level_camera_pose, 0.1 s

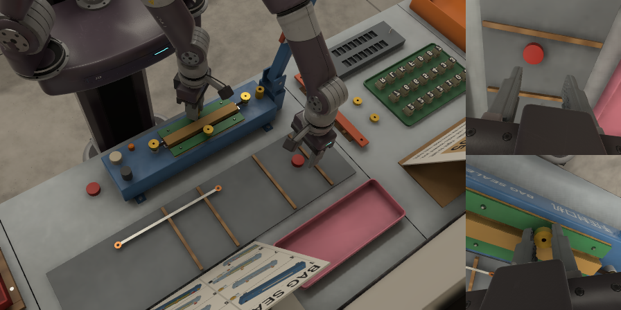R -55 886 656, -1 100 0, 37 1 93, 23. L 217 894 543, -1 100 0, 56 1 -83, 52. Base. Camera 973, 4 86 51, 100 -5 0
R486721414499600500537501593023 L554723386499600500556501417052 B500500500

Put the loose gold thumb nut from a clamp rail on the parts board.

R486719414499600500537501593000
